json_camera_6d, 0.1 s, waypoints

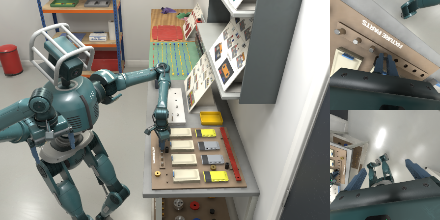R -372 143 1015, 0 83 56, -80 33 -49, 110. L -17 192 1586, 0 83 56, -36 -52 77, 11. Base. Camera 1094, 1 -83 -56
{"right": {"position": [-0.372, 0.143, 1.015], "rotation": [0.597, 0.454, -0.662, -0.802, 0.334, -0.495], "gripper": 0.110}, "left": {"position": [-0.017, 0.192, 1.586], "rotation": [-0.932, 0.200, -0.301, -0.361, -0.522, 0.772], "gripper": 0.011}, "base": [0.000, 0.000, 0.000]}

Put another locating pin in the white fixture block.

{"right": {"position": [-0.372, 0.143, 1.015], "rotation": [0.600, 0.451, -0.661, -0.800, 0.333, -0.499], "gripper": 0.110}, "left": {"position": [-0.017, 0.183, 1.580], "rotation": [-0.932, 0.200, -0.303, -0.363, -0.524, 0.771], "gripper": 0.000}, "base": [0.000, 0.000, 0.000]}
